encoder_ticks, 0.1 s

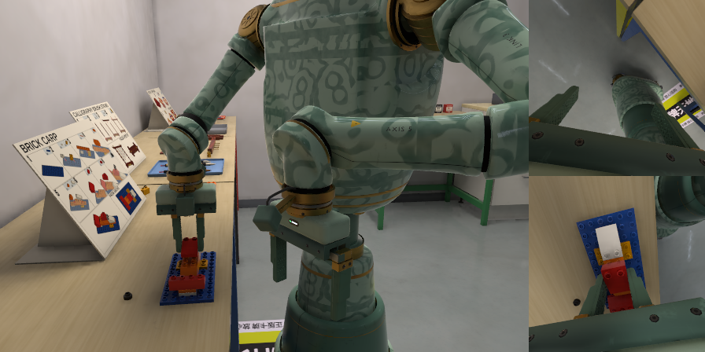R joints 38 18 -64 100 82 -123 -131, 362 -59 67, 1 0 -100, -86 52 0, 31. L joints 39 56 -63 121 90 -106 92, 336 256 107, 0 0 -100, 0 -100 0, 110. Torso joints 452. Base. Camera 678 628 410, -57 -78 -26, -80 59 -2
2483,2253,1315,3188,2982,651,559,31,2497,2691,1333,3424,3075,847,3091,110,452,0,0,2048

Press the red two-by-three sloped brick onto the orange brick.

2482,2254,1315,3186,2979,654,556,0,2497,2691,1333,3424,3075,847,3091,110,452,0,0,2048
